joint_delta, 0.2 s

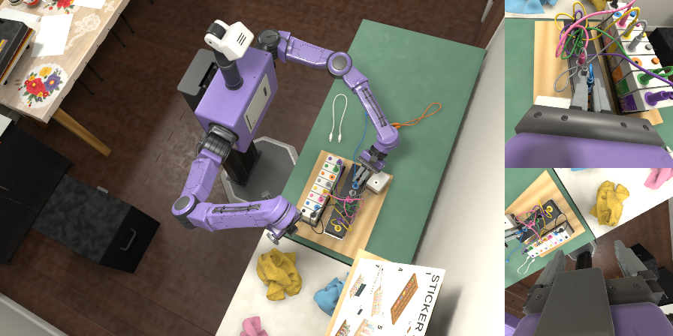R joints 154 67 52 91 -8 -146 101, 441 -419 1209, 0 0 -100, -36 -93 0, 94. L joints 86 9 70 49 -2 -74 108, 574 -73 910, -25 -75 -62, -95 31 0, 11. Torso joints 752. Base. Camera 660 -636 2490, -30 26 -92, 89 42 -17

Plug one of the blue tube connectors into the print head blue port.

L492495499490501500493489 B500500500
